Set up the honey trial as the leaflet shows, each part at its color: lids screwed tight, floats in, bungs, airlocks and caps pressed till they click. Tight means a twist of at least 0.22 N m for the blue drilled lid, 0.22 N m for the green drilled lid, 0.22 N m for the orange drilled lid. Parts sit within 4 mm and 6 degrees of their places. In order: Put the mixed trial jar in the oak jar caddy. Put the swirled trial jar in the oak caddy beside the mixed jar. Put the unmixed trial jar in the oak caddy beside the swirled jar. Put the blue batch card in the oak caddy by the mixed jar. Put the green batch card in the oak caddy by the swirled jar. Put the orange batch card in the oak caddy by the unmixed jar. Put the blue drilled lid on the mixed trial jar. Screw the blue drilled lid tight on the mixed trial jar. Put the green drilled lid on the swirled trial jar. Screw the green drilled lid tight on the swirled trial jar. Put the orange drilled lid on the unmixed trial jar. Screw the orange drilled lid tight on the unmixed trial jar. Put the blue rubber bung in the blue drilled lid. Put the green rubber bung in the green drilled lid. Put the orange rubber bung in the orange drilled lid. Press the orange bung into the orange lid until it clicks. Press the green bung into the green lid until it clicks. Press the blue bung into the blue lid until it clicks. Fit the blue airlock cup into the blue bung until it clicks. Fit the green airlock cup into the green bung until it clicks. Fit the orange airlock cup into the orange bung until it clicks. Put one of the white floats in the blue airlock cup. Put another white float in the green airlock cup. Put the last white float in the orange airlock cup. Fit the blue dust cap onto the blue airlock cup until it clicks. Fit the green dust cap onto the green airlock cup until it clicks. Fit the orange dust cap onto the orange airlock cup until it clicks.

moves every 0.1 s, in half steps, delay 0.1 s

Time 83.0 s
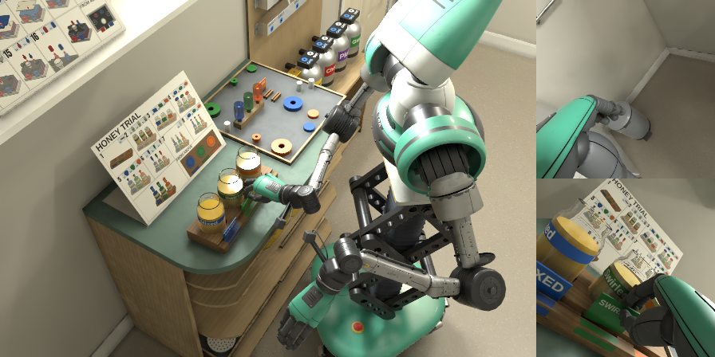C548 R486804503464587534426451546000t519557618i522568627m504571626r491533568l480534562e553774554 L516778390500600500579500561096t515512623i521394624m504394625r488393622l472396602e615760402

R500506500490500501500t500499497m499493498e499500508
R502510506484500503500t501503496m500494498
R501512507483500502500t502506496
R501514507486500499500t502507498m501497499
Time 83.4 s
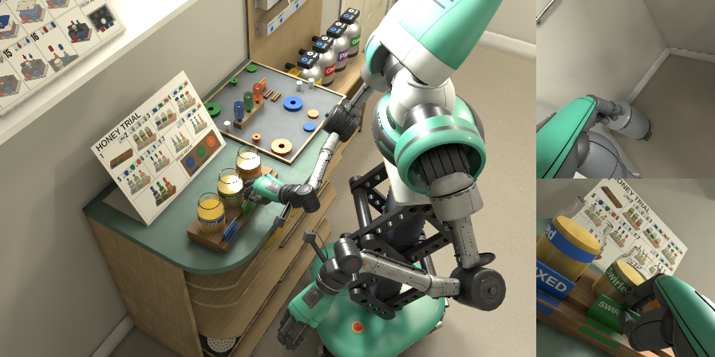C548 R486806503464589527426455550000t518554616i522565626m503567625r491533568l480534562e555775557 L516777390500600500579500561096t515512623i521394624m504394625r488393622l472396602e615760402

R500514506492500497500
R500512503496500495500
hold
hold
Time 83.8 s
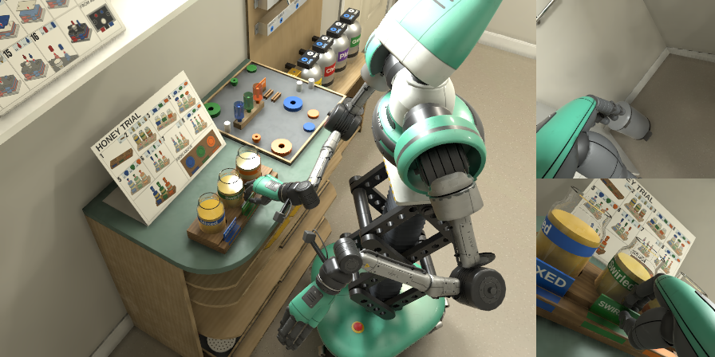C548 R486809504466591522425459552000t519556617i522566626m504569625r491533568l480534562e556776559 L516778390500600500579500561096t515512623i521394624m504394625r488393622l472396602e615760402

Rt498489505i500504500m500502500
Rt497483507m500503500
Rt497483507i500504500m500503500
Rt498487504i500502500m500501500
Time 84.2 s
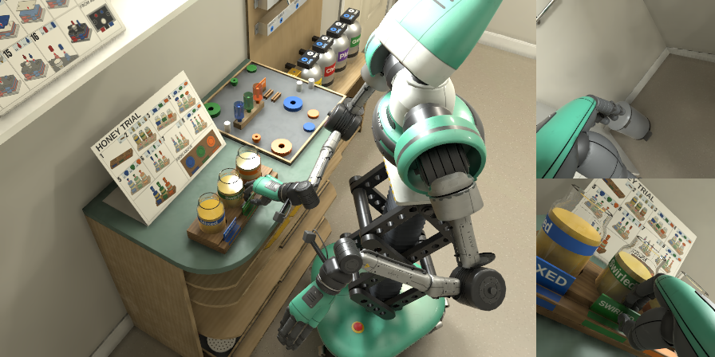C548 R486809504466591522425460552011t516544622i522569626m504571625r491533568l480534562e556776559 L516778390500600500579500561096t515512623i521394624m504394625r488393622l472396602e615760402

Rt499496501m500499500
Rt499500500i499499499
Rt500502500
Rt500501500m500499500
hold
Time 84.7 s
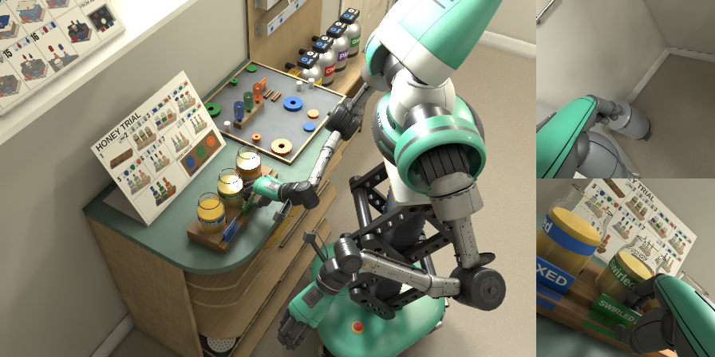C548 R486809504466591522425459552016t515538624i521569625m504570625r491533568l480534562e556776559 L516778390500600500579500561096t515512623i521394624m504394625r488393622l472396602e615760402

hold
R501480502
R506460498
R520452493
R536454492
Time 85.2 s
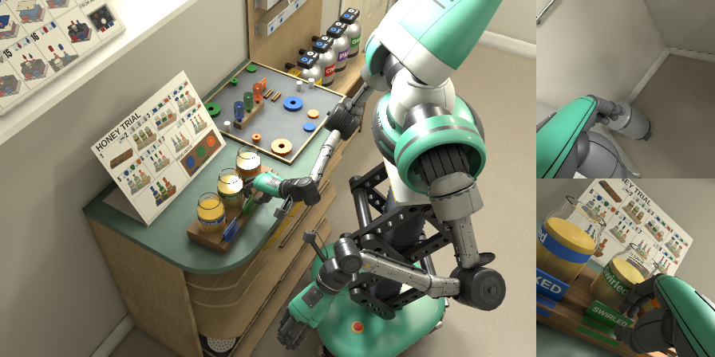C548 R488802503466591521425460552016t515538624i521569625m504570625r491533568l481534562e555775559 L516778390500600500579500561096t515512623i521394624m504394625r488393622l472396602e615760402

R544464514
R545478546e514508552
R544490581500498500500e530512583
R541498608502496499500
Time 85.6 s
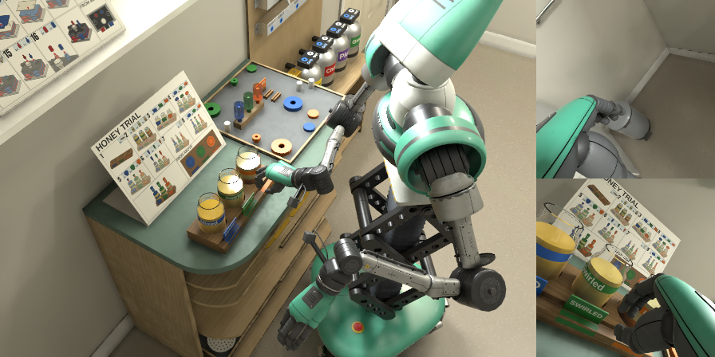C548 R498796512465591521425460552016t515538624i521569625m504570625r491533568l481534562e559777569 L516778390500600500579500561096t515512623i521394624m504394625r488393622l472396602e615760402

R539504620
R534506624503498500500
R527510625501498502500e550460629
R523510626501498502500e548440628
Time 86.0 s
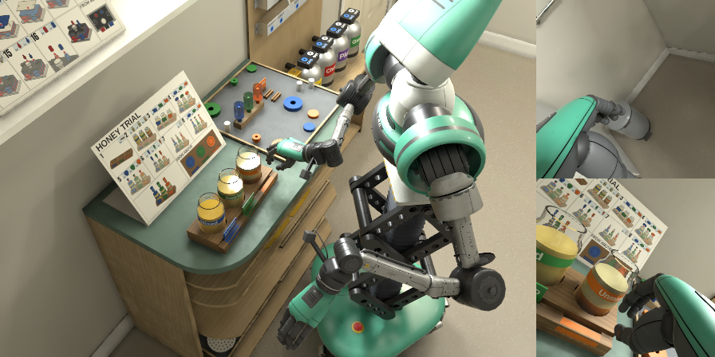C548 R505798538465591520423459549016t515538624i521569625m504570625r491533568l481534562e570773596 L516777390500600500579500561096t515512623i521394624m504394625r488393622l472396602e615760402

R520508626502498499500e547422624
R517506626502496499500e545404618
R514506626e537386609
R510504627501498502500
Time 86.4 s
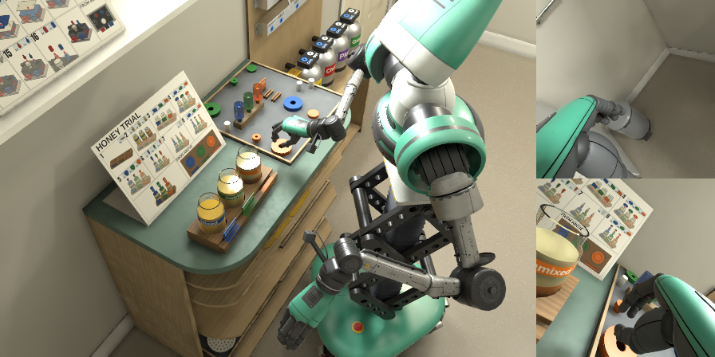C548 R509799566464591520422459547016t515538624i521569625m504570625r491533568l480534562e580752622 L516778390500600500579500561096t515512623i521394624m504394625r488393622l472396602e615760402

R504502629501498502500
R500502628503496500500
R497500627
R493498629500498500500
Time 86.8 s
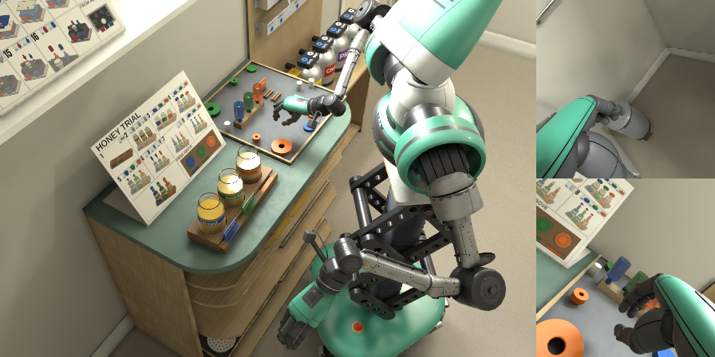C548 R509800594463591520421458545016t515538624i521569625m504570625r491533568l481534562e581719635 L516777390500600500579500561096t515512623i521394624m504394625r488393622l472396602e615760402

R490496628500496500500
R486496627
R482498628503498500500
R477500626503498500500
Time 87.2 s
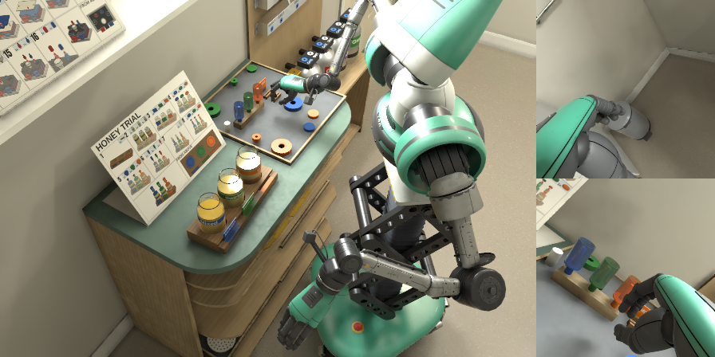C548 R506800621463591519420458543016t515538624i521569625m504570625r491533568l481534562e579697634 L516778390500600500579500561096t515512623i521394624m504394625r488393622l472396602e615760402

R474504622500498500500
R471508613500498500500
R469512589503498500500
R469514559501498502500
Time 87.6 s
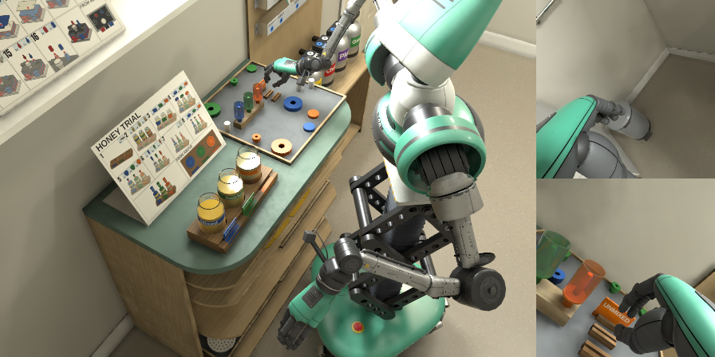C548 R500802645463591519419458541016t515538624i521569625m504570625r491533568l480534562e580696634 L516777390500600500579500561096t515512623i521394624m504394625r488393622l472396602e615760402

R475512532
R485508516
R493504504
hold
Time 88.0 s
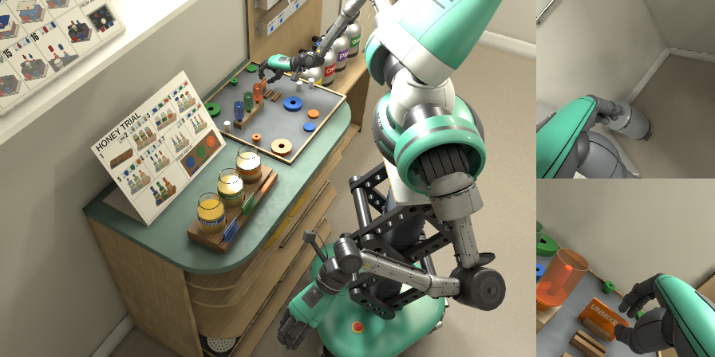C548 R496804650462591518419458541016t515538624i521569625m504570625r491533568l481534562e580700634 L516777390500600500579500561096t515512623i521394624m504394625r488393622l472396602e615760402

hold
hold
Rt504520492i500514500m500513500
hold
Ri500511500
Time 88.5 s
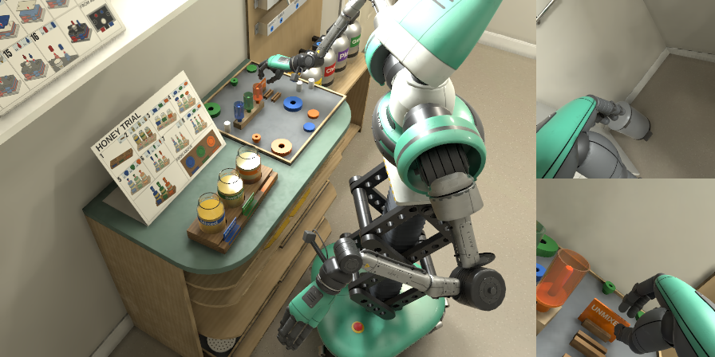C548 R496804650462591518419458541014t517548621i521576626m504576625r491533568l481534562e580701635 L516777390500600500579500561096t515512623i521394624m504394625r488393622l472396602e615760402

hold
hold
hold
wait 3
R502518499502502499500
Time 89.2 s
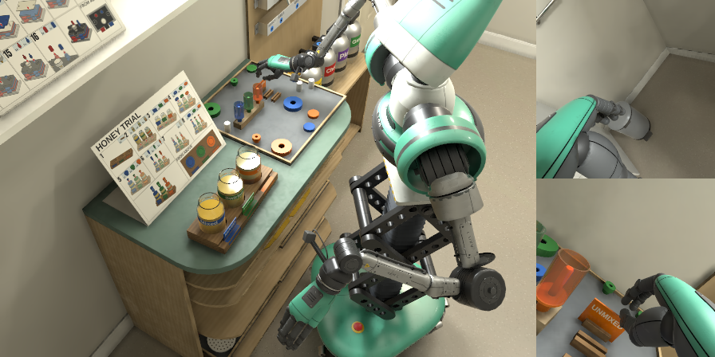C548 R496804650462591518419458541010t519558616i521583625m504583625r491533568l481534562e580701635 L516777390500600500579500561096t515512623i521394624m504394625r488393622l472396602e615760402

R502534499
R498532501500502500500
R495520504
R497510503500502500500
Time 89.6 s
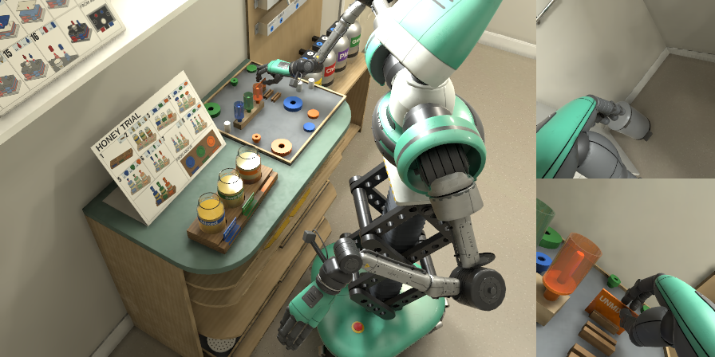C548 R495810650463591519419458541010t519558616i521583625m504583625r491533568l480534562e580707635 L516777390500600500579500561096t515512623i521394624m504394625r488393622l472396602e615760402

hold
hold
hold
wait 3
Ri500494500m500495500
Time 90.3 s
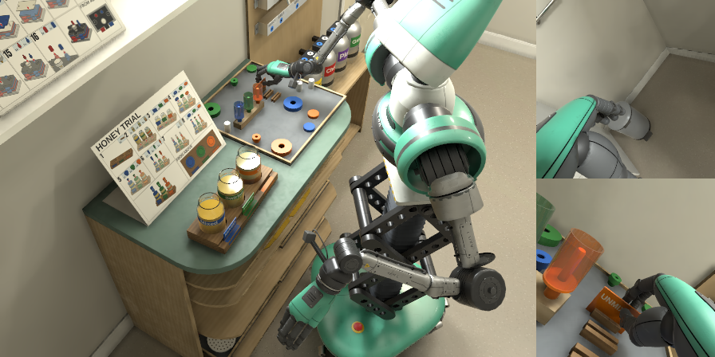C548 R495811650463591520420458542010t519558616i521583625m504583625r491533568l481534562e580708635 L516777390500600500579500561096t515512623i521394624m504394625r488393622l472396602e615760402

Ri501497501m500496501
Ri501497501m500496501
Ri501497501m500495501
Rm500494500
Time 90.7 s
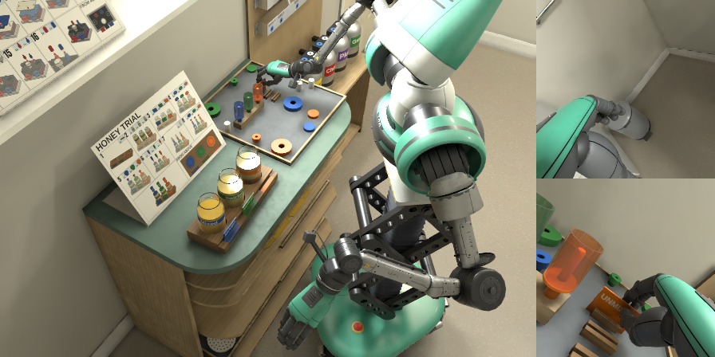C548 R495811650463591520420458542005t519558616i522579626m504578626r491533568l481534562e580708635 L516777390500600500579500561096t515512623i521394624m504394625r488393622l472396602e615760402

Ri500496501m500494500
Ri500496500m500494499
Ri500495500m500495499
Ri500494500
